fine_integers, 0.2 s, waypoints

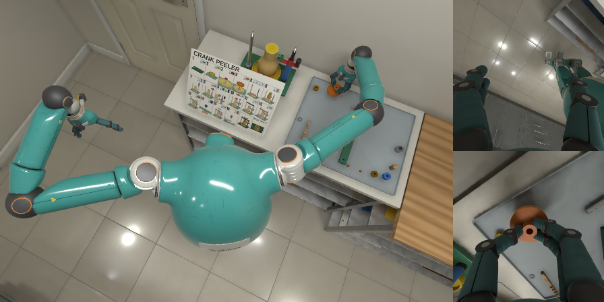R 459 -606 65, 0 1 -100, -82 -57 -1, 13, tips 0 -16 146, 12 14 146, -12 14 147. L 232 430 277, 0 0 -100, 0 -100 0, 126, tips 0 75 145, 12 -74 147, -12 -74 147. Base. Camera -157 -10 1131, 30 -3 -95, -9 -100 0
45886,-60551,6465,-27771,14503,18,1286,0,-1563,14560,1151,1444,14629,-1152,1422,14695,23207,42985,27696,31414,0,-29,12610,0,7514,14544,1151,-7404,14655,-1152,-7404,14655,0,0,0

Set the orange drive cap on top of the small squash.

44974,-57644,10464,-28020,14016,20,0,0,-398,14104,1152,646,14331,-1152,320,14289,23189,43010,27682,31411,1,-27,12610,0,7514,14544,1152,-7404,14655,-1152,-7404,14655,7,6,-1
